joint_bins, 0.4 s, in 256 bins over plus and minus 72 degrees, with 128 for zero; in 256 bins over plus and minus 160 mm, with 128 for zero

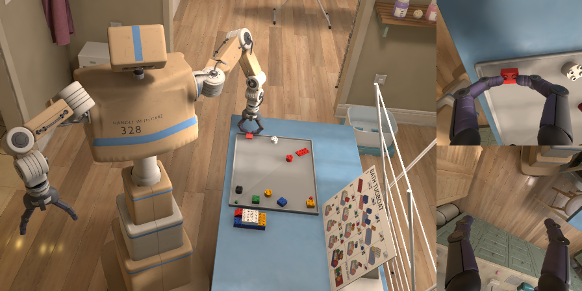R joints 132 -11 116 85 78 42 111, 405 -393 368, 0 0 -100, 0 100 0, 126, tips 0 -74 146, 0 74 147. L joints 73 138 -139 109 -28 -3 -71, -113 559 38, 0 0 -100, 55 84 0, 19, tips 0 19 130, 0 -17 131. Torso joints 607. Base. Camera 1354 -312 1431, -68 33 -66, 40 92 5

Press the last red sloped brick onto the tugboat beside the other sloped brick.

128 128 128 128 128 128 128 255 128 128 128 128 128 128 116 122 148 153 119 115 134 9 128 128 128 128 128 128 129 128 128 128
